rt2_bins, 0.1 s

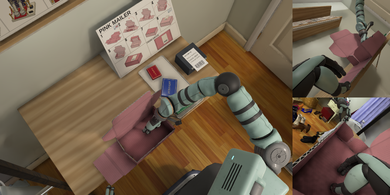R 481 3 875, 0 0 -100, 14 99 0, 29, tips 12 17 104, 17 58 105, 3 59 105. L 374 324 888, 49 -51 -71, -60 39 -70, 18, tips 14 -26 103, 18 -54 104, 3 -60 104. Base. Camera 217 257 2222, 28 -23 -93, -64 -77 0

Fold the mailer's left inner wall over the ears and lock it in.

0 128 128 128 128 128 128 171 128 129 128 128 126 129 128 128 128 127 129 124 129 125 126 154 128 128 128 128 128 128 128 128 128 128 128 128
